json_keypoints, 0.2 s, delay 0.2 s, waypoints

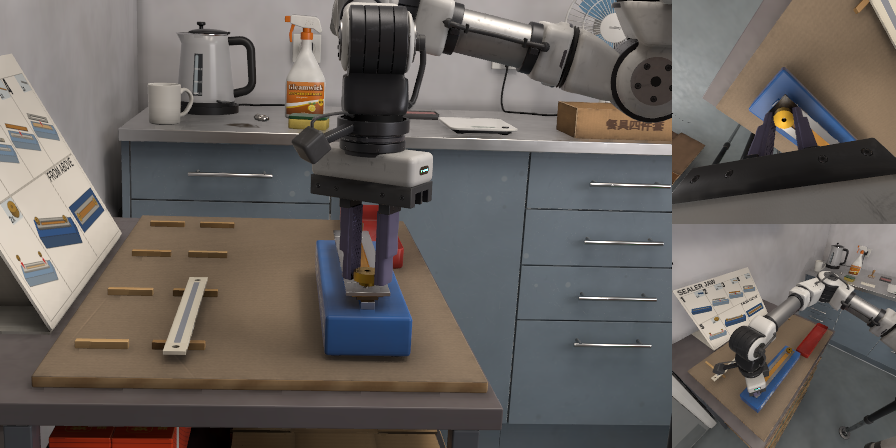R 510 429 94, 0 0 -100, 96 -27 0, 25. Base. Camera 316 1296 349, 25 -94 -23, -96 -26 4
{"arm": {"points": [510.8, 429.5, 213.6, 488.6, 435.2, 93.7, 532.1, 422.9, 93.6]}, "base": [0.0, 0.0, 0.000]}

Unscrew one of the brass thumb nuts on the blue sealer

{"arm": {"points": [510.8, 428.1, 213.2, 494.2, 416.4, 93.3, 525.4, 440.5, 93.1]}, "base": [-0.4, 0.2, 0.000]}
